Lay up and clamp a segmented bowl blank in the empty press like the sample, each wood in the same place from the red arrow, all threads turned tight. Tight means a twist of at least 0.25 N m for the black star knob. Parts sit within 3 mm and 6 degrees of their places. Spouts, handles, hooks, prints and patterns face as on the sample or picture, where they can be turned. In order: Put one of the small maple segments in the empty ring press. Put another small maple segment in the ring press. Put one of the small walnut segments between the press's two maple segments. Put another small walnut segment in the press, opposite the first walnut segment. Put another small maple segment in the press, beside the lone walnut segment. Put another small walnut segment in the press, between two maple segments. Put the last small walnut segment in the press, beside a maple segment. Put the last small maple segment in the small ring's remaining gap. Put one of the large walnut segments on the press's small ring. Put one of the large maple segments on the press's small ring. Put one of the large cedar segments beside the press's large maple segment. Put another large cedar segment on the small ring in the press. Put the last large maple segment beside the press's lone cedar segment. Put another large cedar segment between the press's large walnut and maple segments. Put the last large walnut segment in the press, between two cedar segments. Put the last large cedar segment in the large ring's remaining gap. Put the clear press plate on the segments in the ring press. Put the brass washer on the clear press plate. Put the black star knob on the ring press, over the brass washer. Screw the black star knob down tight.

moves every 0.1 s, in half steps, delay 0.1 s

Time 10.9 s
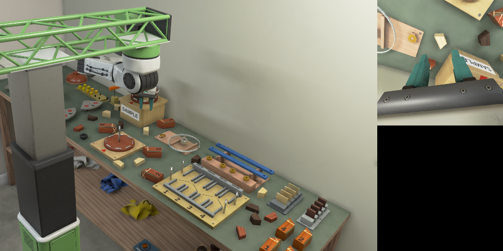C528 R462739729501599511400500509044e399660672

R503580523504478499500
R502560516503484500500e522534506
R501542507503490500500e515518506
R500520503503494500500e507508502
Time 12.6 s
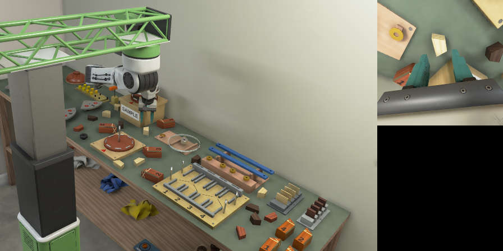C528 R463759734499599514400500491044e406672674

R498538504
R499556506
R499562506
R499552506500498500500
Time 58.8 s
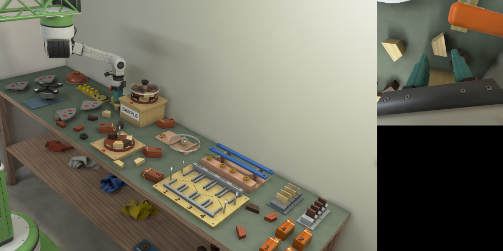C528 R412762803500600500532500595044e344671768

hold
R499514498
R496532498
R496548498
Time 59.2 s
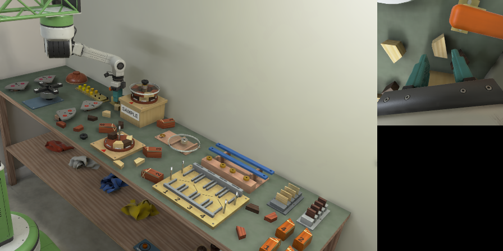C528 R411764803500600500532500595044e344671768

R498554497e516526495
R499546498
R500532500
R498516501
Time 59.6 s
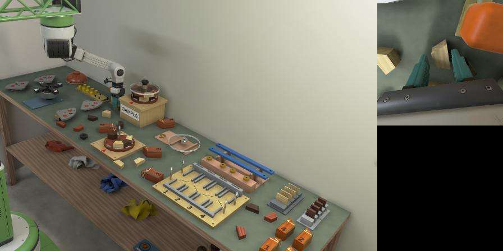C528 R411774802500600500532500595044e346677766

hold
hold
R500498500501500502476
hold
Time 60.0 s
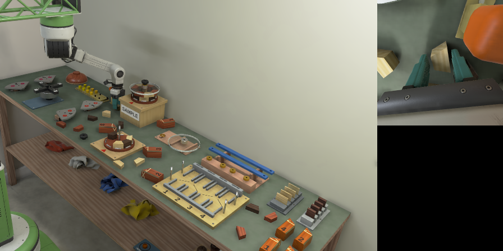C528 R411775802500600500532500595044e347678766

R502500499500500500500
hold
hold
hold
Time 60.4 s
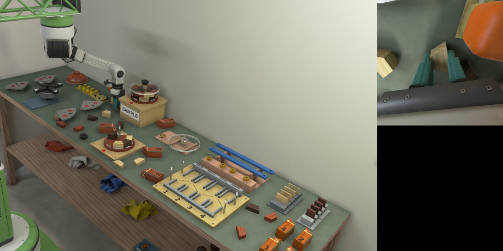C528 R411775802500600500532500595029e347678766

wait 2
R499482498
R499462498
R498434491500496500500
R494416477498492501500
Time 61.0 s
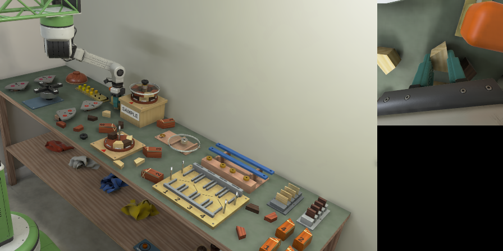C528 R411772802500600500532499595029e346676767

R489416453498490501500e454446506
R483430430500490500500e450450501
R478452408500490500500e445466492
R477472396497490500500e449482487
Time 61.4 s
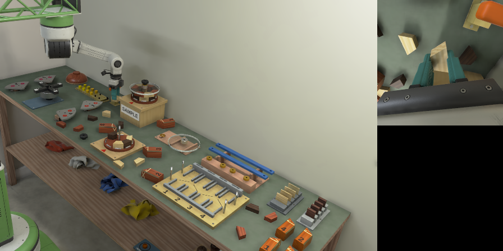C528 R409755793500600501526499597029e336666768

R476490392497490500500e459492487
R479498392498490501500
R488500390498488501500
R497500390500488500500
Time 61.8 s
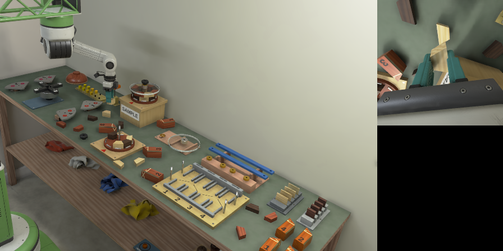C528 R404752771500600501519499598029e327663765

R507500390500490500500
R519500391497490500500
R532500396498490501500
R543500400500490500500
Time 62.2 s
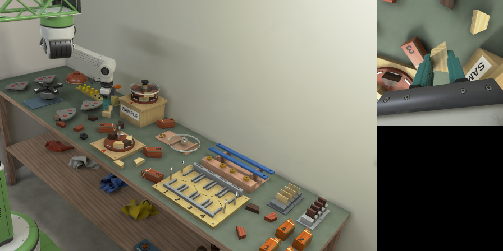C528 R405752748500600500510500599029e328668764

R554498404500490500500e581544510
R561500409500490500500e595548507
R565502411500490500500e601554499
R563506412500490500500e601556489
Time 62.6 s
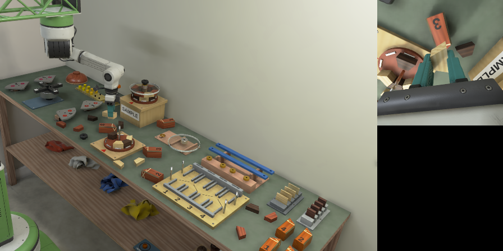C528 R416752727500600500503500600029e344678766

R558510421500490500500e592550484
R548516435499492498500
R534522456499494498500
R520524474
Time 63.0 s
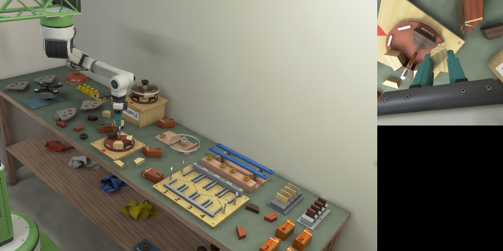C528 R428754710500600500496500600029e364689762

R509516488500498500500
hold
hold
hold
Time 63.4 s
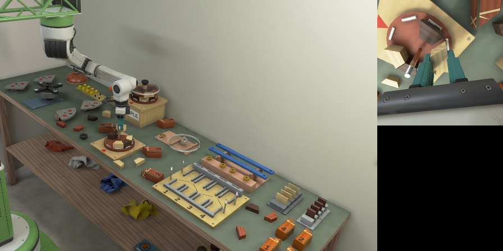C528 R431758707500600500494500600029e368692760

R497514505
R494528505
R496536501500498500500
R499536496
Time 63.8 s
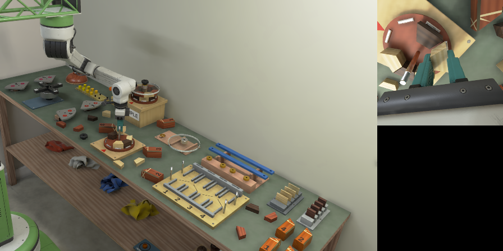C528 R430761708500600500494500600029e366693760

R499532496
R499524498500500500515
R500512500
R500504500
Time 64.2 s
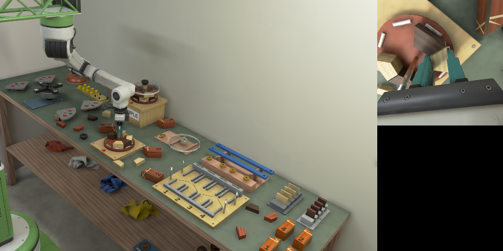C528 R430768707500600500493500600029e366696758

hold
hold
hold
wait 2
R500482500
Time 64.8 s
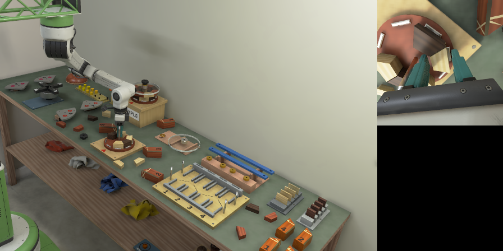C528 R430768707500600500493500600044e366696758

R500464503500496500500
R498454514500474500500
R496454531500450500500
R494464548500436500500
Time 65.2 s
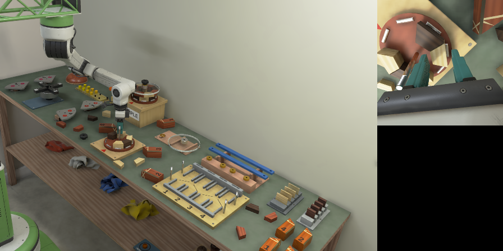C528 R430762708500600500485500599044e364695759

R491476560500430500500e449506494
R491488566500430500500e450508491
R491494566500430500500e453512486
R492498567500430500500
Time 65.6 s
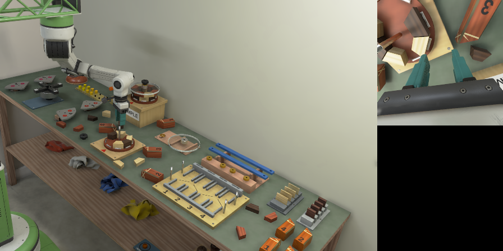C528 R428756720500600500440500580044e354696757

R492500567500430500500
R489504567501430502500
R491506566501430502500
R493512562500432500500
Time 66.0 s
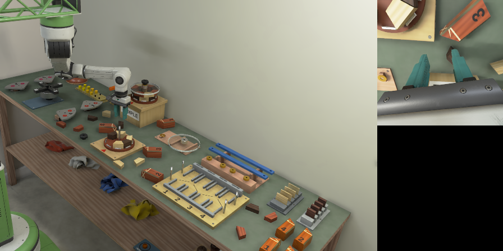C528 R426756735500600500408500539044e345700753

R493518556500438500500e483518478
R494522541502452499500e489514483
R497522522503466500500
R499514508501482502500
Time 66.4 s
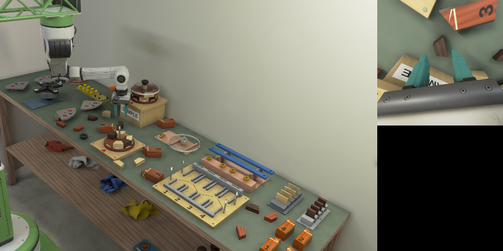C528 R425760746500600500400500496044e342705748

R500504503500494500500
hold
hold
hold
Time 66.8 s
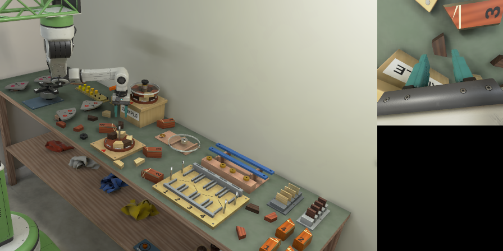C528 R425762748500600500401500487044e342706747

R500516497
R502534496
R502548496
R500552497
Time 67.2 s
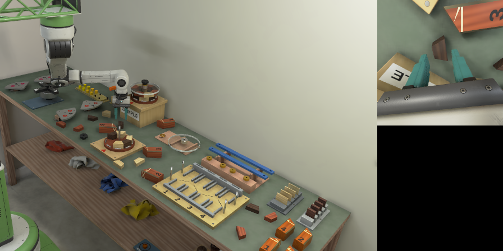C528 R425766747500600500401500488044e342707746

R500544497
R500532500
R500516500
hold
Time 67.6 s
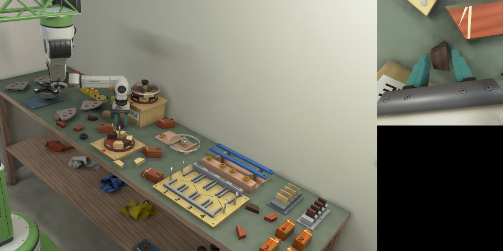C528 R425775747500600500401500488044e342710743

hold
R500500500500500500476
hold
hold
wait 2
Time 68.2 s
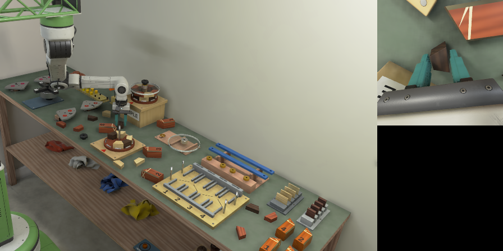C528 R425775747500600500401500488034e342711742

hold
hold
hold
R500484500
R502466499500504500500
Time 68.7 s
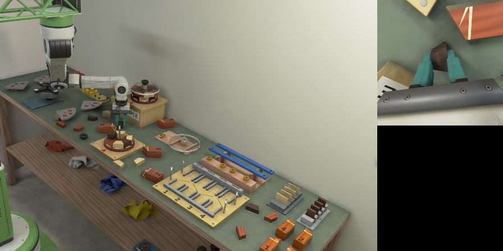C528 R425775747500600500401500488029e342711742

R500452497500526500500e499470531
R502444493500552500500
R503442488500566500500
R507446479500570500500
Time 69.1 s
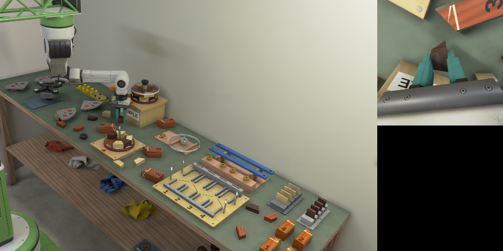C528 R425765746500600500401500513029e342705748

R511452471500570500500
R513458462500570500500e527458537
R515468455500570500500e534460534
R517476451498570501500
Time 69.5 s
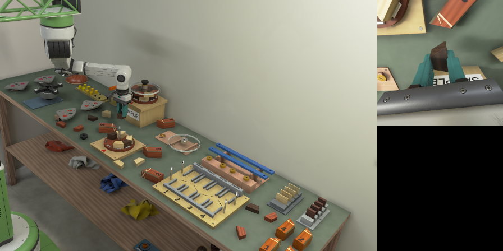C528 R428755739500600501421500561029e346696756

R520484448498570501500
R521488446500570500500
R518494445500568500500
R518498445499568498500
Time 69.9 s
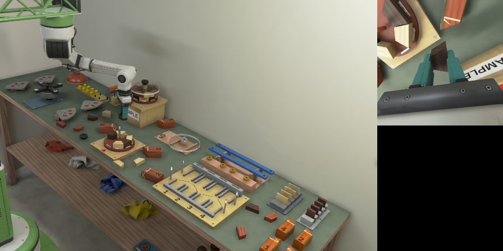C528 R432752728500600500461500592029e355690761

R520500444499570498500e557478511
R520502444500570500500
R521504446500570500500
R519508447500568500500
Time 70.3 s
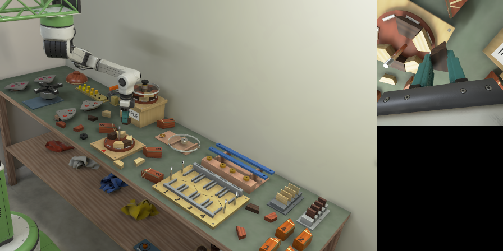C528 R436752716500600500512500599029e367686764

R518512448500566500500
R517516454500562500500
R511520469500550500500
R506520482500536500500
